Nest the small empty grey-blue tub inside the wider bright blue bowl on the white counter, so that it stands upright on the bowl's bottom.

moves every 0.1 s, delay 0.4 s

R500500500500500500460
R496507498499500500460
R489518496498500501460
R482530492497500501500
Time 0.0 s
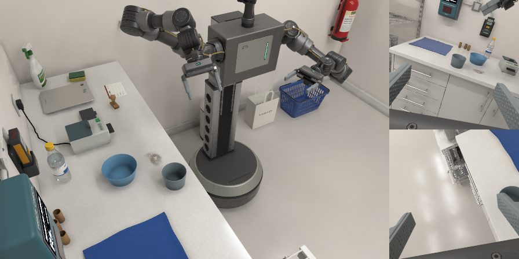C542 R507673485530573439407508464110e433632557 L611698539423507437436496577110e699731618

R477538489496500502460
R475543487495500502460e480551489
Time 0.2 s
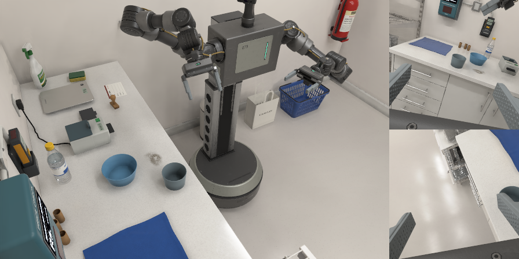C542 R506675484530573438407508464103e432633557 L611698539423507437436496577110e699731618

R476544487495500502473e481552494
R479544487495500502500e484547500
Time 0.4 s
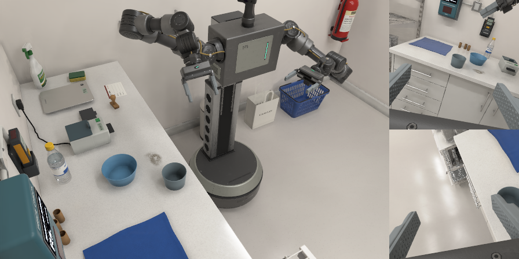C542 R502682483529571436407506464074e429639555 L611698539423507437436496577110e699731618

R482544487495500503500e487526511
R483545486494500503500e491512517
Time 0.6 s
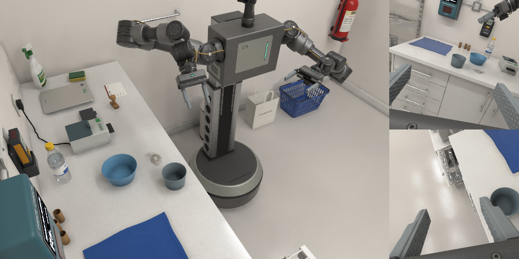C542 R498689480529570435407504464053e424650552 L611698539423507437436496577110e699731618

R483546485494500503500
R485547484495500502500
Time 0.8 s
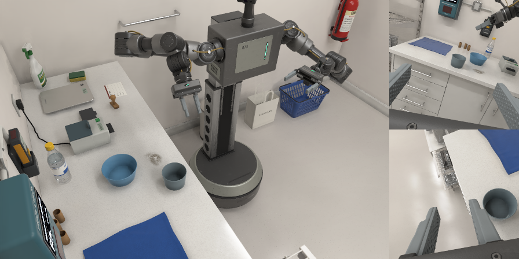C542 R493700477528567432407501463040e421661552 L611698539423507437436496577110e699731618

R487548482495500502500
R490547481495501502500
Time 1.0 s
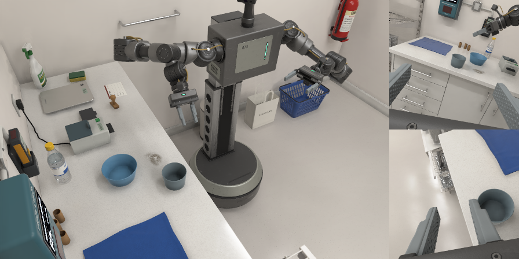C542 R490707475527566430407499463040e419663555 L611698539423507437436496577110e699731618

R494544481495501502500
R498538483495500501500
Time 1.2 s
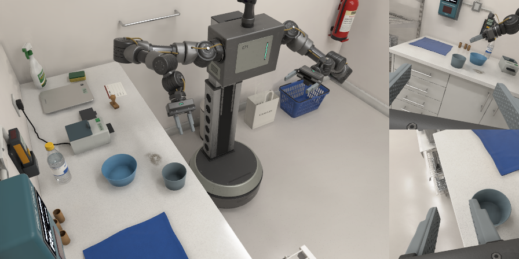C542 R487719470526563427407495462040e418666556 L611698539423507437436496577110e699731618

R499529486496500501500
R499519491
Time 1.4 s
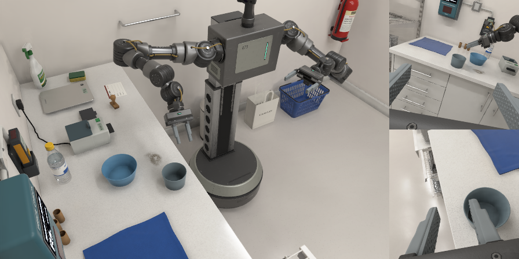C542 R485729466525561425407493463040e418669555 L611698539423507437436496577110e699731618

R500509496
hold
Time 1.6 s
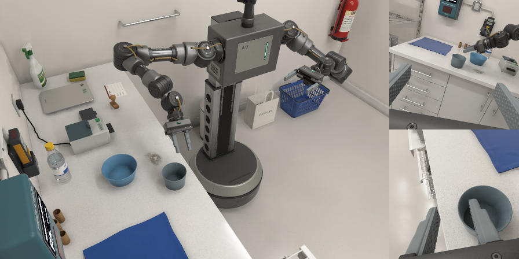C542 R485735464525560424408491463040e419672552 L611698539423507437436496577110e699731618

hold
hold
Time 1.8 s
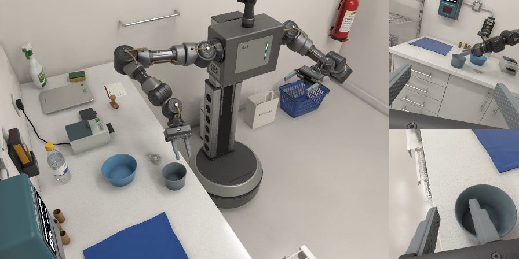C542 R485740461524558423408490463040e419674550 L611698539423507437436496577110e699731618

hold
hold
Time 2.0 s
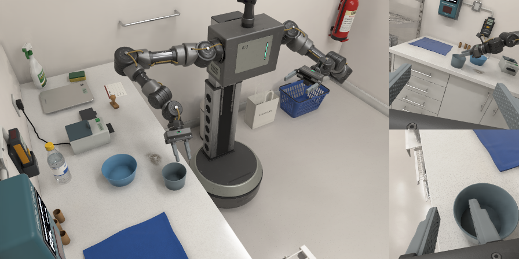C542 R485740461524558423408490463040e419675549 L611698539423507437436496577110e699731618

R500499499
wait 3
R501511495
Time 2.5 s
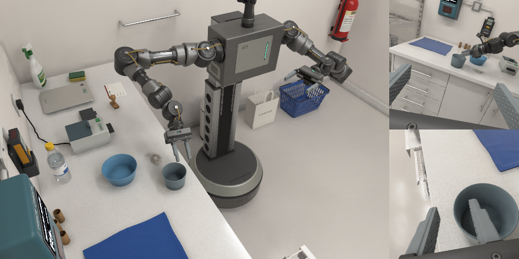C542 R485740461524558422407490463040e419675549 L611698539423507437436496577110e699731618

R503522490
R503528487
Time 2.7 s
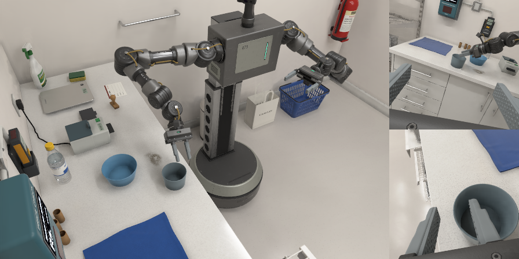C542 R485740461524558422407490463040e419675549 L611698539423507437436496577110e699731618

R503527488
R503521490
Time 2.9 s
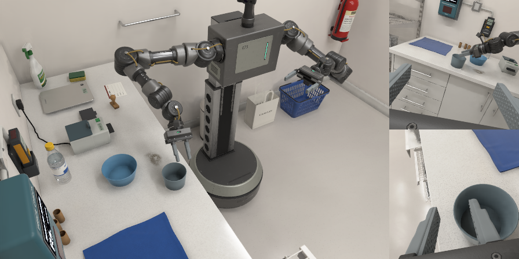C542 R485743460524558422407490463040e420675549 L611698539423507437436496577110e699731618

R503515493
R501508497
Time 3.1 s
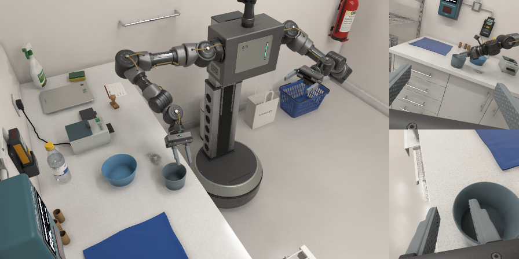C542 R486747458524558423408490463040e421678545 L611698539423507437436496577110e699731618

R501503499
hold
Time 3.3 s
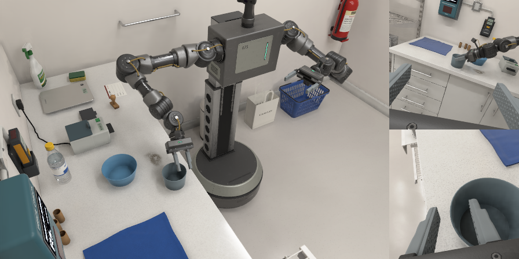C542 R487752455524558423407490463040e422681542 L611698539423507437436496577110e699731618

hold
hold
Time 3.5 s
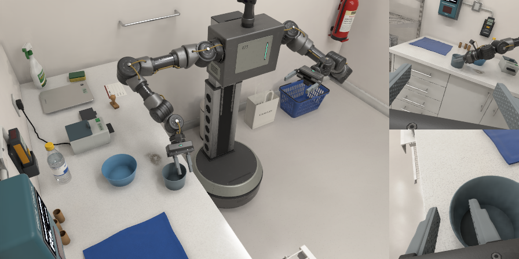C542 R487754455524558423408490463040e423682541 L611698539423507437436496577110e699731618

R500500501500500500460
hold
hold
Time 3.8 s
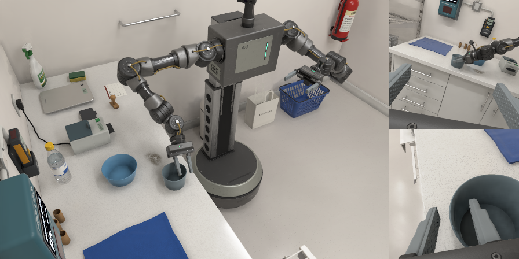C542 R487754454524558422407490463040e423682540 L611698539423507437436496577110e699731618

hold
hold
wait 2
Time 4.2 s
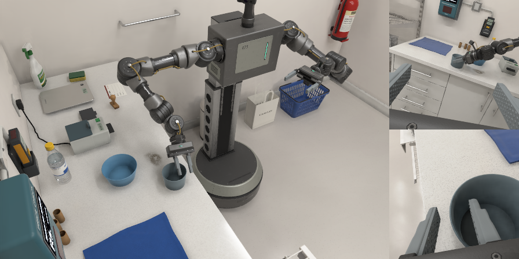C542 R487754455524558422407490463020e423682541 L611698539423507437436496577110e699731618

hold
hold
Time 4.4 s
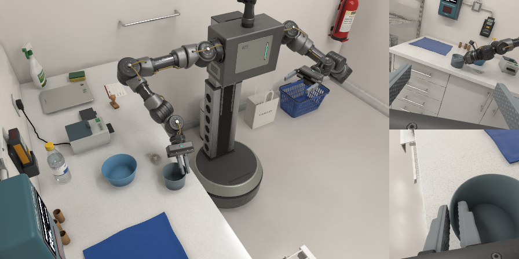C542 R487754455524558422407490463008e423682541 L611698539423507437436496577110e699731618

hold
R498486500
R495473500500501500500
R488463500500504501500
R480459500500508500500
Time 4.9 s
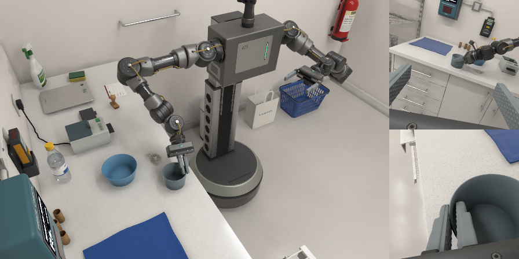C542 R487754455524558423407490463008e423682541 L611698539423507437436496577110e699731618

R468461500500513500500
R460467500500516500500
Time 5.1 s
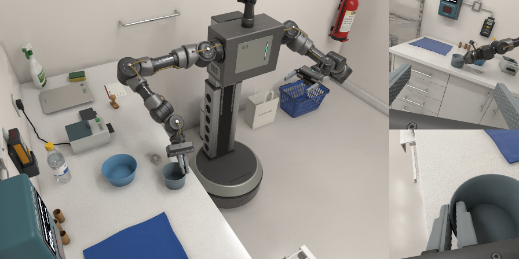C542 R486749454524558422407490464008e422680543 L611698539423507437436496577110e699731618

R452475499500518501500e494491518
R448481499500518501500
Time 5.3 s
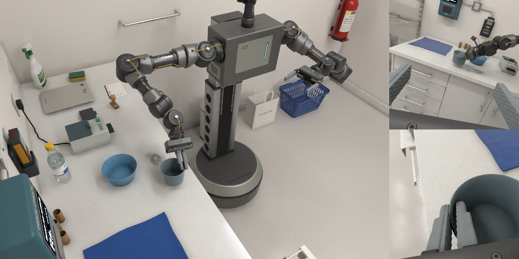C542 R484743454521558421406490467008e421677546 L611698539423507437436496577110e699731618

R446488500500519500500
R445493501500519500500
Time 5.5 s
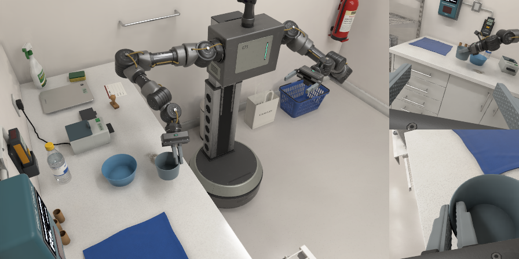C542 R474734455511558419403490479008e419674550 L611698539423507437436496577110e699731618

R445498501500518500500
R446501501500518501500
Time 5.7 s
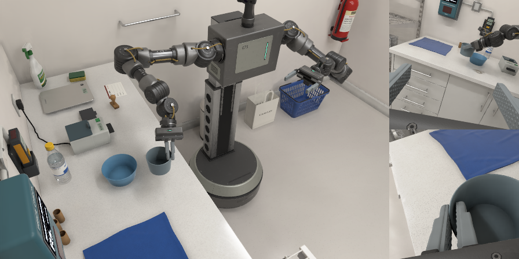C542 R467730454503558419401490488008e418672553 L611698539423507437436496577110e699731618

R449504501500517501500
R453507501500515500500
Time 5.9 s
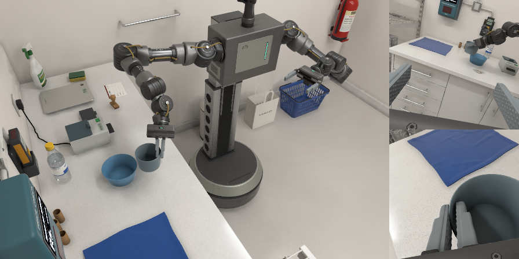C542 R455728455493558419400490502008e418670556 L611698539423507437436496577110e699731618

R463509501500511500500
R474509501
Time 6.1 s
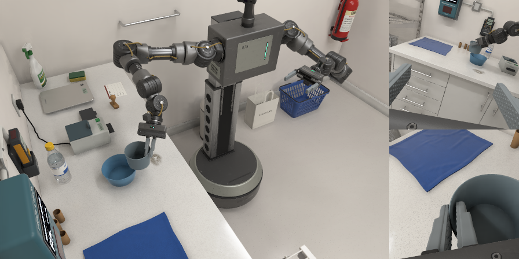C542 R444728455483558421402490514008e417669558 L611698539423507437436496577110e699731618

R486506501500502501500
R495502501
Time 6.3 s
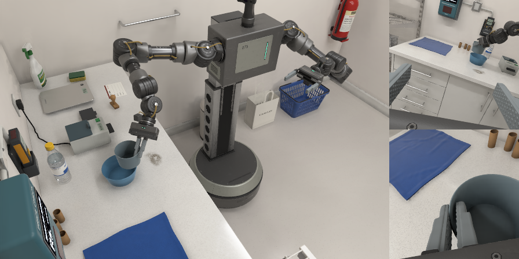C542 R431729455471558424405490528008e417668558 L611698539423507437436496577110e699731618

hold
hold
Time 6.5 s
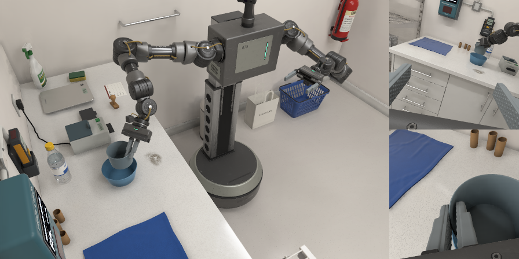C542 R427731455468558425406490532008e417668559 L611698539423507437436496577110e699731618

hold
R500511500
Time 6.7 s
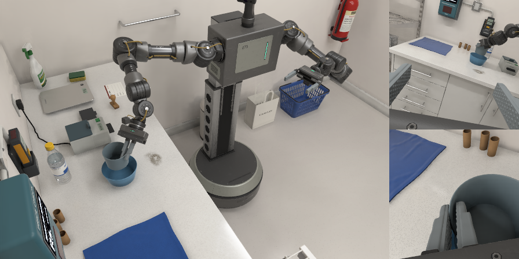C542 R424732455467558426406489533008e417667559 L611698539423507437436496577110e699731618

R500524499500500499500
R501532499e501510491
R501535500e501512491
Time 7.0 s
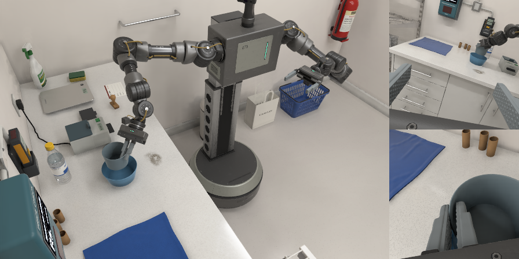C542 R424732455467558426406489533008e417667559 L611698539423507437436496577110e699731618

R500531500
R500526501
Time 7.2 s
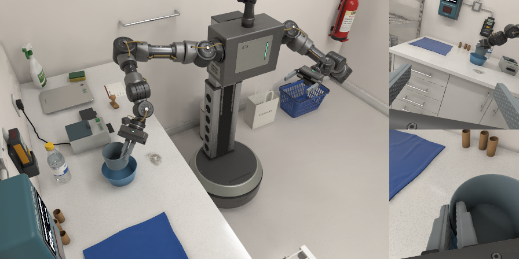C542 R424735455467558426406489533008e417668558 L611698539423507437436496577110e699731618

R500519501
R501513501
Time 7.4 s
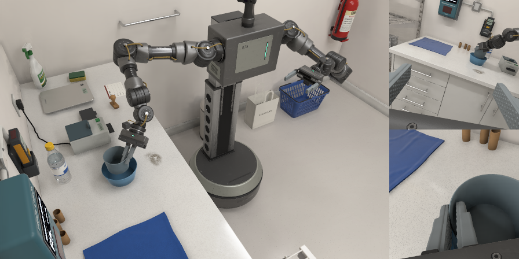C542 R424742455468559426406490533008e418671556 L611698539423507437436496577110e699731618

R500506500
R500502500
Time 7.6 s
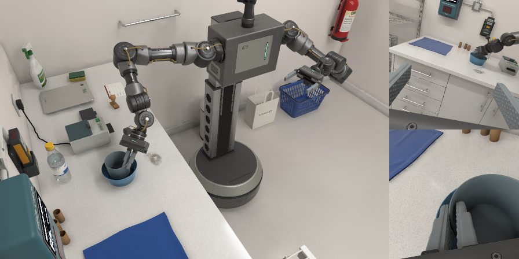C542 R424748455468559426406490533008e418673554 L611698539423507437436496577110e699731618

hold
hold
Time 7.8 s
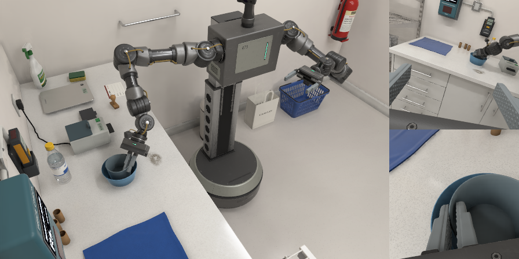C542 R424753455468558426406490533008e418673552 L611698539423507437436496577110e699731618

hold
R500500501500500500514
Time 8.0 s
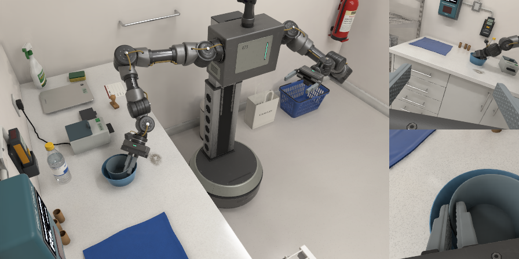C542 R424753455468558426406490533008e418674552 L611698539423507437436496577110e699731618

hold
hold
hold
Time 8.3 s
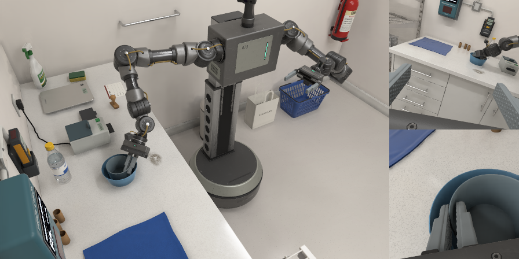C542 R424753455468559426406490533008e418674552 L611698539423507437436496577110e699731618

hold
hold
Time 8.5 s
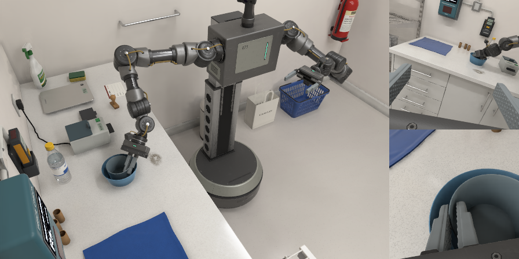C542 R424753455468559426406490533022e418674552 L611698539423507437436496577110e699731618

R500497500
R502488504
R504477509
R507466515
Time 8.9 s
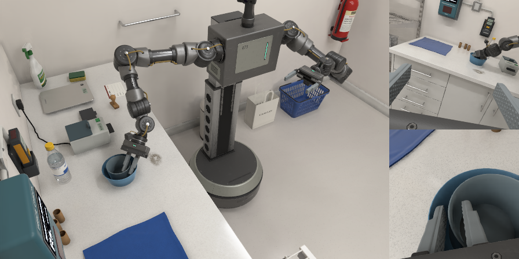C542 R424753455468559426406490533022e418674552 L611698539423507437436496577110e699731618

R509459521
R511456525
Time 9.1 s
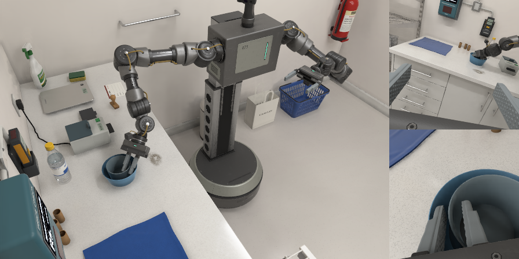C542 R425750456468558426406490533022e418673553 L611698539423507437436496577110e699731618

R512457527e497482527
R511463525
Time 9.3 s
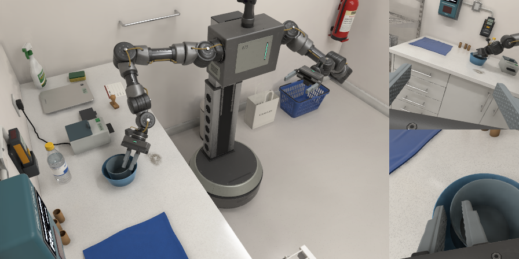C542 R426745458468558426406490533022e417670557 L611698539423507437436496577110e699731618

R509470521
R506483513
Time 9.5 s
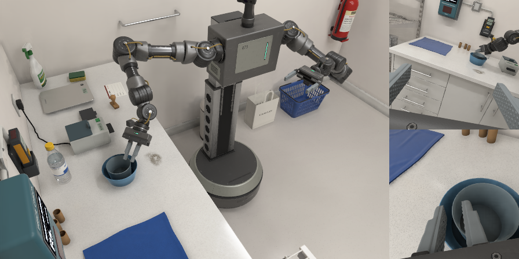C542 R429734465468558425406490533022e417665562 L611698539423507437436496577110e699731618

hold
hold
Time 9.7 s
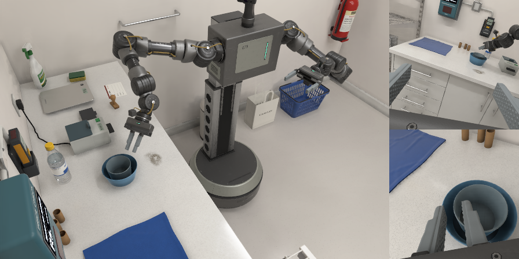C542 R431726470468558425406490533022e416662567 L611698539423507437436496577110e699731618

hold
hold
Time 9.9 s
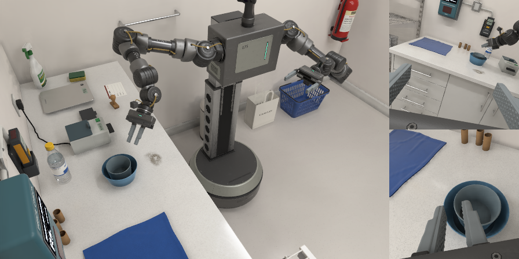C542 R432723472468558425406490533022e417659570 L611698539423507437436496577110e699731618

hold
hold
